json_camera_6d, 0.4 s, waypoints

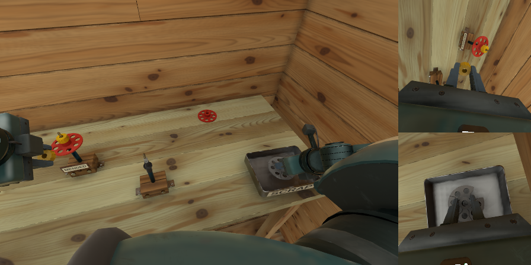R 274 104 597, -12 22 97, 97 -19 17, 26. L -333 51 396, -15 22 96, -25 -95 18, 24. Base. Head -25 46. Camera 1352, 0 -70 -71
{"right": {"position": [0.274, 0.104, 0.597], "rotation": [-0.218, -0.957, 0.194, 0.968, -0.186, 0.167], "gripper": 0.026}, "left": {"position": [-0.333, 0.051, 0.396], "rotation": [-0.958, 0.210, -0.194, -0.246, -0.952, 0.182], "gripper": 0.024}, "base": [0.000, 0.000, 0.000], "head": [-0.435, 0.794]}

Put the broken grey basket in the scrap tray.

{"right": {"position": [0.273, 0.120, 0.615], "rotation": [-0.218, -0.956, 0.195, 0.968, -0.187, 0.167], "gripper": 0.021}, "left": {"position": [-0.333, 0.050, 0.395], "rotation": [-0.958, 0.210, -0.195, -0.246, -0.952, 0.181], "gripper": 0.000}, "base": [0.000, 0.000, 0.000], "head": [-0.435, 0.794]}
